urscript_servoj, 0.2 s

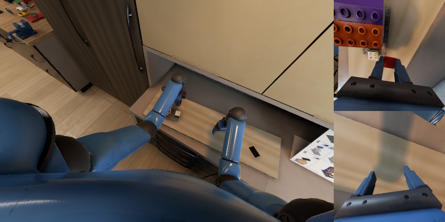R joints 4 6 101 0 -107 -17, 470 -239 827, 0 0 -100, -24 97 0, 77. L joints -16 30 74 3 -98 -81, 604 55 867, 7 -8 -99, 99 -13 7, 31. Torso joints 686. Base. Camera 96 15 1596, 50 12 -86, 23 -97 0
servoj([0.0618, 0.1075, 1.7598, 0.0029, -1.8647, -0.3052]) # right
rq_move(45) # right
servoj([-0.2752, 0.5174, 1.2849, 0.0561, -1.7179, -1.4159]) # left
rq_move(171) # left
set_torso([0.686])
set_base([0.000, 0.000, 0.0000])

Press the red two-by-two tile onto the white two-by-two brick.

servoj([0.1333, 0.0998, 1.7666, 0.0014, -1.8683, -0.2287]) # right
servoj([-0.3318, 0.4618, 1.3243, 0.0165, -1.7653, -1.3037]) # left
rq_move(203) # left
set_base([0.000, 0.000, 0.0001])
